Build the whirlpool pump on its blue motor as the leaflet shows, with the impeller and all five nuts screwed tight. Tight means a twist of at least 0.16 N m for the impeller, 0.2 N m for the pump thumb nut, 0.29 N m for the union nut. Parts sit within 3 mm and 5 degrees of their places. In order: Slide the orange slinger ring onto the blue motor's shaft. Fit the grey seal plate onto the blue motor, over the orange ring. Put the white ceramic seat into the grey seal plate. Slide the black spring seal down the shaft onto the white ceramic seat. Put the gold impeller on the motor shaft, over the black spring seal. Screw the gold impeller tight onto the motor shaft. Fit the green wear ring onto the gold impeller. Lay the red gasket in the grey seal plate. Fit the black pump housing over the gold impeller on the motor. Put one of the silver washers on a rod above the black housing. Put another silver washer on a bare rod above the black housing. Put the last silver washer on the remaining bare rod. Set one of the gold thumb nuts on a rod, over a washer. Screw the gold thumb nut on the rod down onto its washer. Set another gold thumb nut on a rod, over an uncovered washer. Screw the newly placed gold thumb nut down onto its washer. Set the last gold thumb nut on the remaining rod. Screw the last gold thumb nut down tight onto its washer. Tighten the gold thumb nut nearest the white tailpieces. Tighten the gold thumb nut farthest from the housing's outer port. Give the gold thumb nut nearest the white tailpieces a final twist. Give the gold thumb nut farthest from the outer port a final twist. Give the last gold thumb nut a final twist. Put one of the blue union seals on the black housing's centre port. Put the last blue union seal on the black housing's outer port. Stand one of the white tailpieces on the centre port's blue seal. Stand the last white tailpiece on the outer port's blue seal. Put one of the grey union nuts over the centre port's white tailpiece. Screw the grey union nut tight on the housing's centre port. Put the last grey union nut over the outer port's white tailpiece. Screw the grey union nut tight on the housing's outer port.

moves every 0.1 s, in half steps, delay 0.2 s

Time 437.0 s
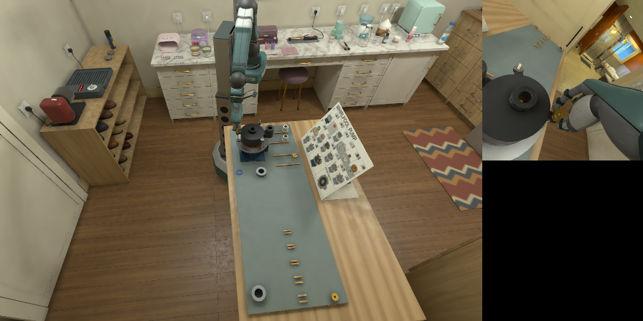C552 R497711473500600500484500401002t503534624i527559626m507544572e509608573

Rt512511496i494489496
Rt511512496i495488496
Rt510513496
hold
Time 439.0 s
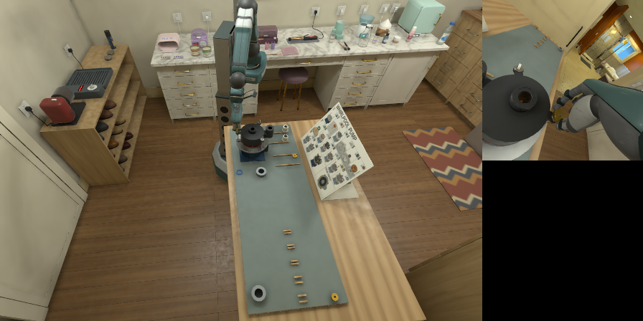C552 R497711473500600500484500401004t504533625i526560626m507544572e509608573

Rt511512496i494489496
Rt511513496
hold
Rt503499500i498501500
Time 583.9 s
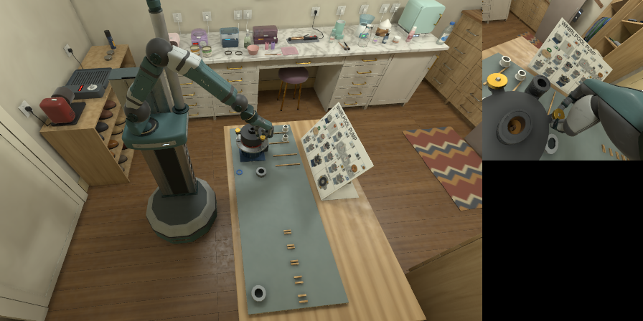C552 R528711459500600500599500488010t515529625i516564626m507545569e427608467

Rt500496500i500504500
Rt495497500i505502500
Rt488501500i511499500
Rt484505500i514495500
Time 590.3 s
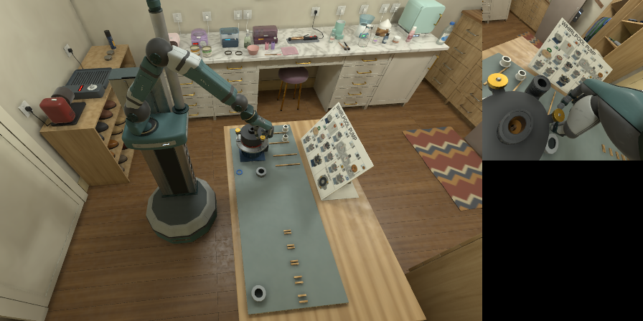C552 R528711459500600500599500488016t510525625i522568626m507545569e427608467

Rt503511499i498490498
Rt509513498i493487496
Rt512509499i494490497
hold
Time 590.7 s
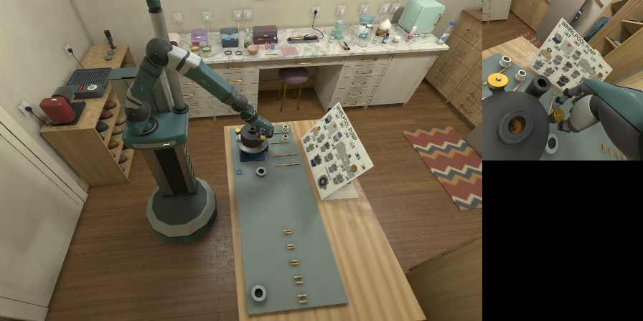C552 R528711459500600500599500488002t501535624i529558625m507545569e427608467

Rt511508499i494491497
Rt511508498i494491496
Rt511509497i493491496
Rt512510496i494490495
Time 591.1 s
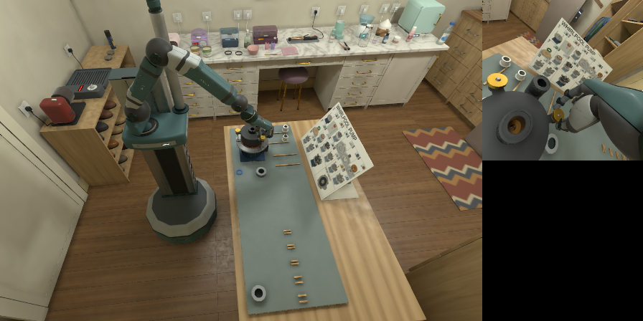C552 R528711459500600500599500488005t504533625i526560626m507545569e427608467

Rt512512496i494489496
Rt511513496i495488496
Rt509514496
Rt504500500i498500500
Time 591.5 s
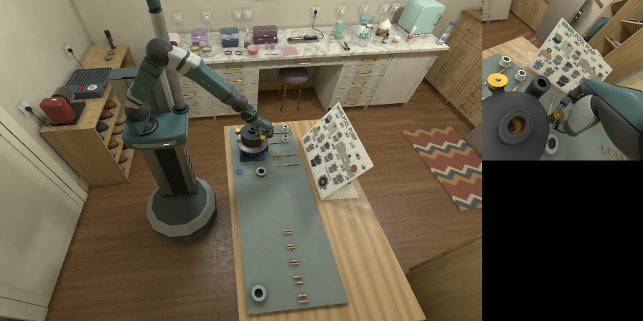C552 R528711459500600500599500488009t511530624i520563626m507545569e427608467

Rt502497500i499502500
Rt501495500i499504500
Rt498497499i501503499
R500502500t492499500i507501500
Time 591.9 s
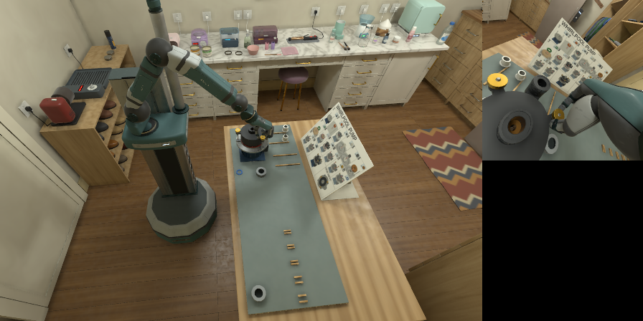C552 R528711459500600500599500488013t516528625i515566626m507545569e427608467

Rt486503500i513497500
Rt485507500i515494500
Rt490508500i509492500
Rt500510499i501491499
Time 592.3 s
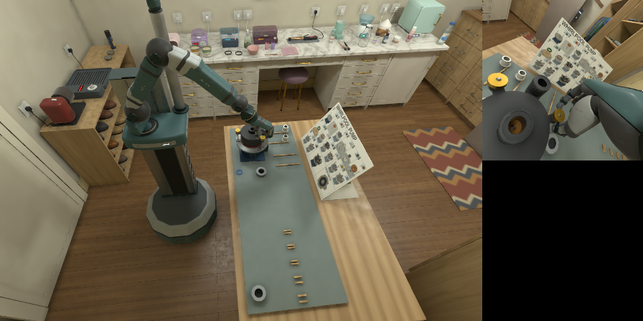C552 R528711459500600500599500488016t509526625i522567626m507545569e427608467

Rt507513498i494488497
Rt510513498i493487496
Rt511508499i494491497
Rt512507499
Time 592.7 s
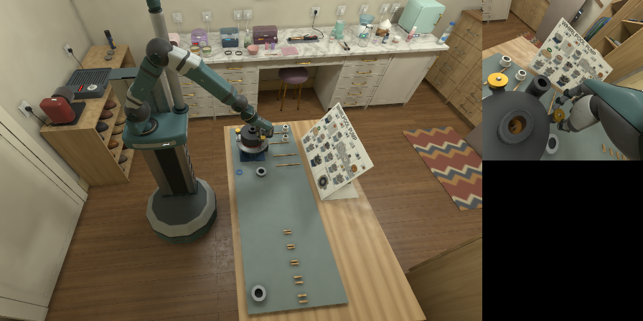C552 R528711459500600500599500488002t501535624i529558625m507545569e427608467

Rt512508498i494492496
Rt512509497i494491496
Rt512510497i494490496
Rt512512496i495489496
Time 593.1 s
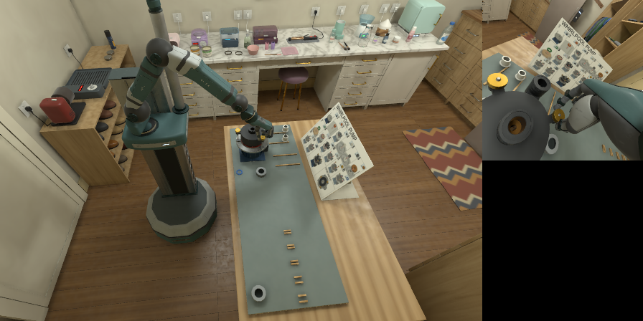C552 R528711459500600500599500488006t505532625i525560626m507545569e427608467

Rt511513496i495489496
R497498500t510514496i496488496
hold
Rt503499500i498501500
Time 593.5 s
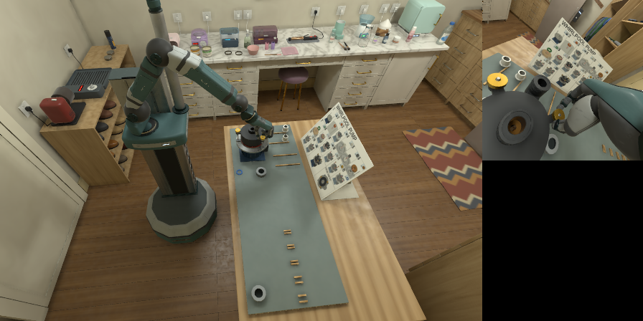C552 R528711459500600500599500488010t513529625i518564626m507545569e427608467

Rt502496500i500504500
Rt500495500
Rt495497499i505502499
Rt488501500i511499500
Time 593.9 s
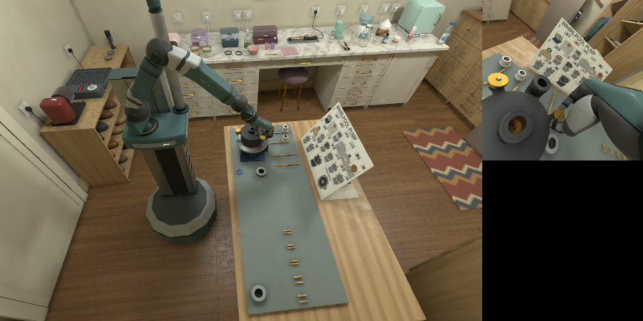C552 R528711459500600500599500488014t517527625i515567626m507545569e427608467

Rt484506500i514495500
R500500500t487508500i511493500
Rt496509499i504491499
Rt505512499i497489498
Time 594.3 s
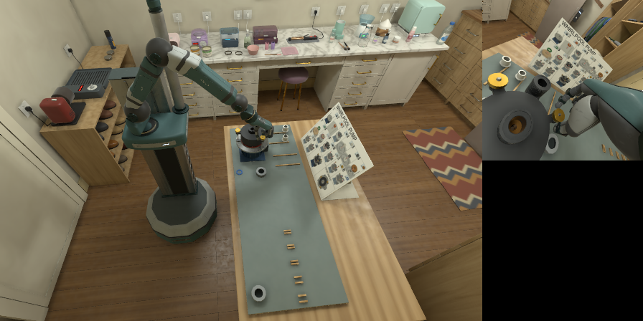C552 R528711459500600500599500488012t503528625i528565626m507545569e427608467

Rt510513498i494487496
Rt511508499i494491497
Rt511508499
Rt511508499i494491497
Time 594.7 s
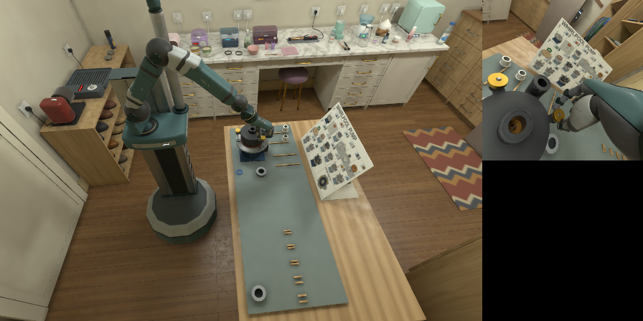C552 R528711459500600500599500488001t502535624i529558625m507545569e427608467

Rt511509498i494491497
Rt512510497i494491496
Rt513511496i494490495
Rt512512496i494489496
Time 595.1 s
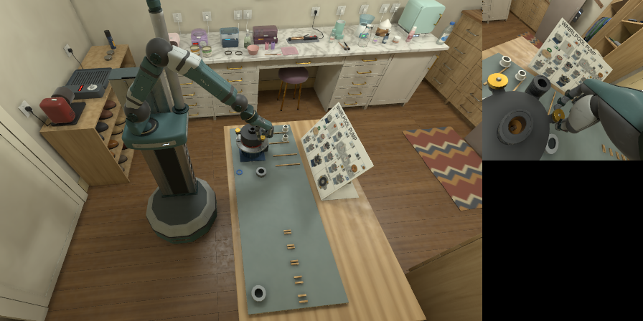C552 R528711459500600500599500488006t506532625i525561626m507545569e427608467

Rt511513496i495488496
hold
Rt504499500i498500500
Rt502496499i499503500
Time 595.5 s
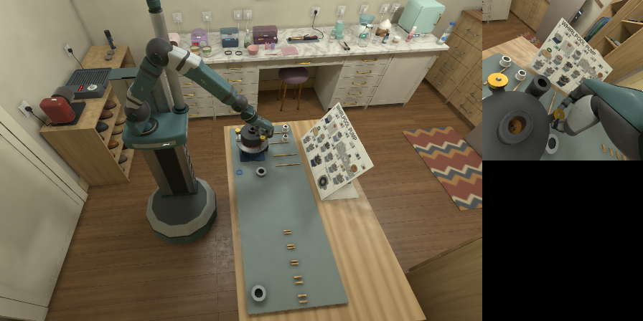C552 R528711459500600500599500488010t514530625i517564626m507545569e427608467

Rt501495499i499504500
Rt497497499i502503499
Rt490500500i509500500
Rt485504500i514496500
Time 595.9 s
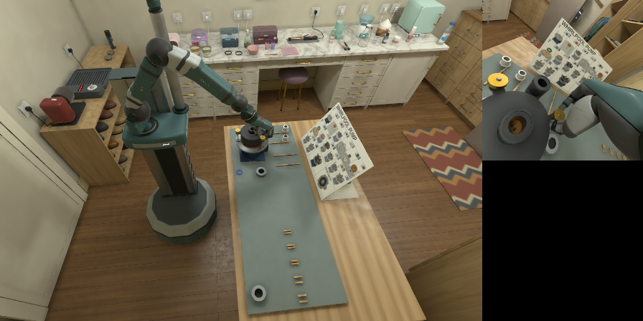C552 R528711459500600500599500488015t517526624i515567626m507545569e427608467

Rt485507500i514493500
Rt492508500i507492499
Rt501511500i499490499
Rt509513499i494487497
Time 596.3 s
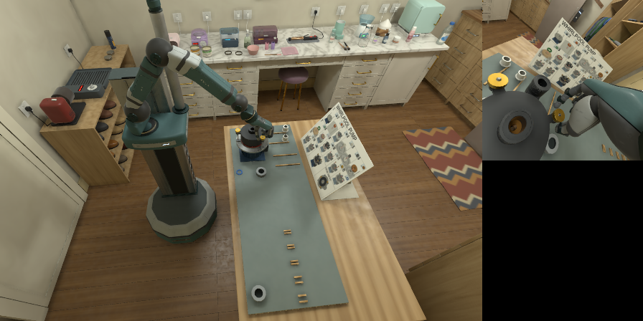C552 R528711459500600500599500488010t501529624i530563626m507545569e427608467

Rt510512498i493488496
Rt511508499i494491497
Rt511507499
Rt512508498i494491496
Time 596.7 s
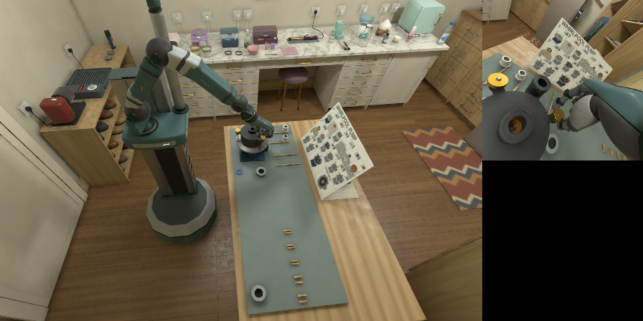C552 R528711459500600500599500488002t502535624i528558626m507545569e427608467

Rt512509497i494491496
Rt513510497i494490496
Rt512512496i494489495
Rt511513496i495488496
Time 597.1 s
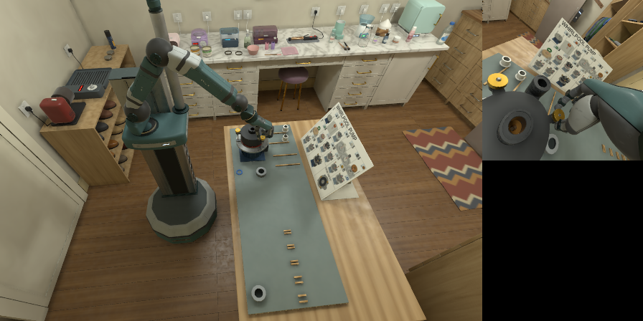C552 R528711459500600500599500488007t507531625i523562626m507545569e427608467

Rt510514496
hold
Rt503498500i499502500
Rt501495499i499504499
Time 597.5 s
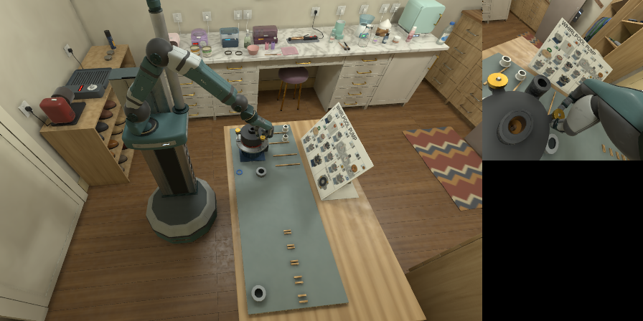C552 R528711459500600500599500488010t515530625i516564626m507545569e427608467

Rt499495499i500504499
Rt493498500i506502500
Rt487502500i512498500
Rt484506500i514494500
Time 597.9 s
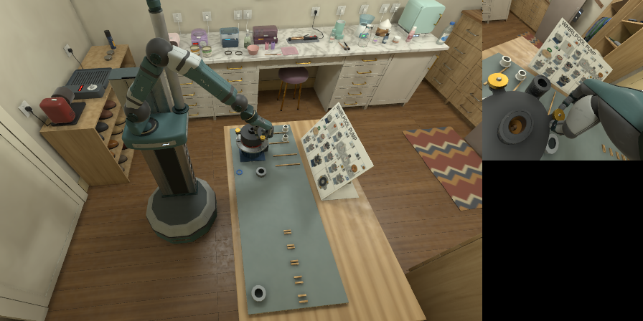C552 R528711459500600500599500488016t516525624i515568625m507545569e427608467

Rt489508500i510492500
Rt497510500i502491499
Rt506512499i496488498
Rt510513498i493487496
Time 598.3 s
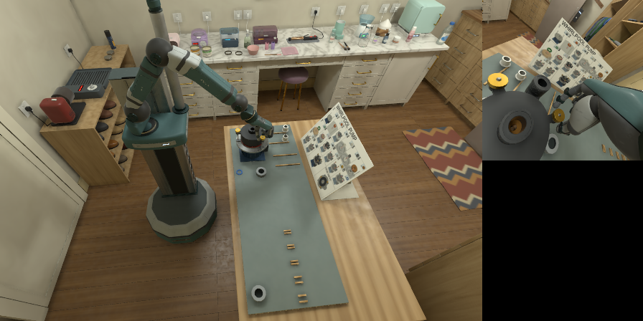C552 R528711459500600500599500488010t501530624i530563626m507545569e427608467

Rt511508499i494491497
R500500500t511507499
Rt512508498i495491496
Rt512509497i495491496
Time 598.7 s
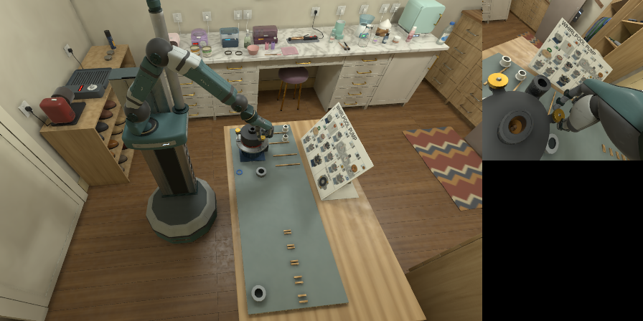C552 R528711459500600500599500488003t503534624i527559626m507545569e427608467

Rt512510497i493491496
Rt512511497i493490496
Rt512512496i494489496
Ri496488496
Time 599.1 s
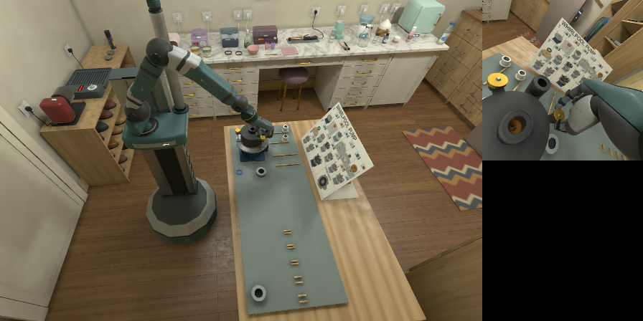C552 R528711459500600500599500488008t508531625i522562626m507545569e427608467

Rt508514495
Rt503499500i498501500
Rt502496500i499504500
Rt501496500i500504500
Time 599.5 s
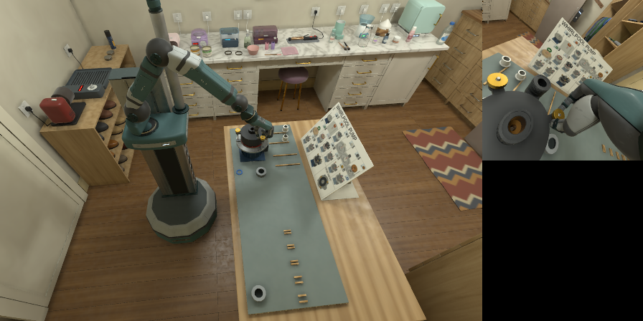C552 R528711459500600500599500488011t516529624i515564626m507545569e427608467

Rt496497500i504503500
Rt489500500i510499500
Rt484505500i514495500
Rt486507500i513493500
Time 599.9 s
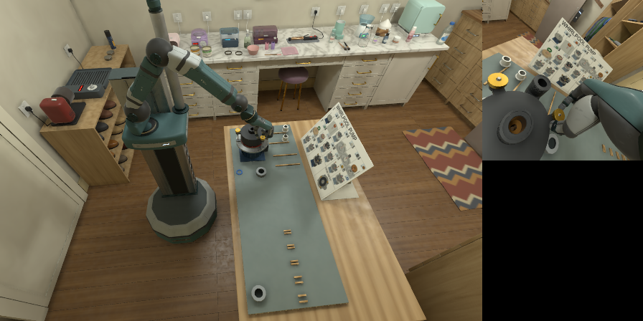C552 R528711459500600500599500488017t515525625i517568626m507545569e427608467

Rt494509499i506492499
Rt504511499i498489498
Rt509513498i493487496
Rt511509499
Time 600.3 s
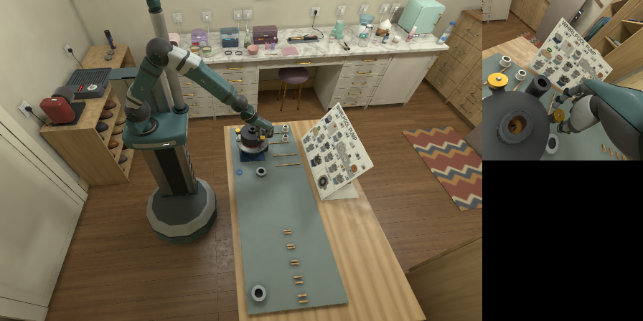C552 R528711459500600500599500488005t500533624i531560625m507545569e427608467

Rt511508499i494491497
R500500500i494492497
Rt512508498i494491496
Rt512510497i494491496
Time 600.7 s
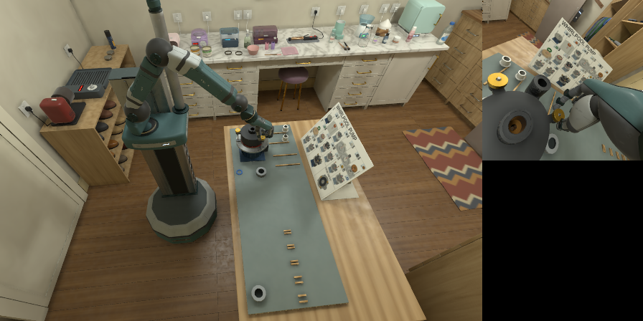C552 R528711459500600500599500488004t504534624i527559626m507545569e427608467

Rt513511497i494490496
Rt512512496i494489496
Rt511513496i495488496
Ri497487496
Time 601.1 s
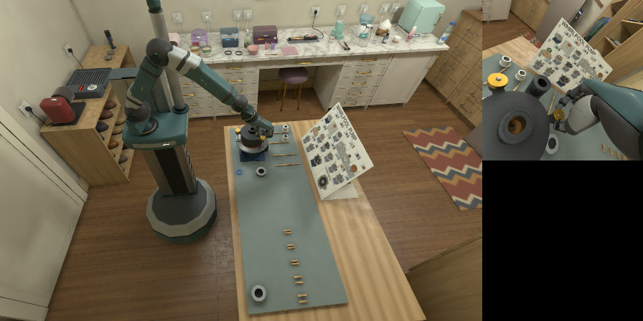C552 R528711459500600500599500488009t510530625i521563626m507545569e427608467

Rt504500500i497500500
Rt502497499i498503500
Rt502496499i499504499
Rt499497499i501503499
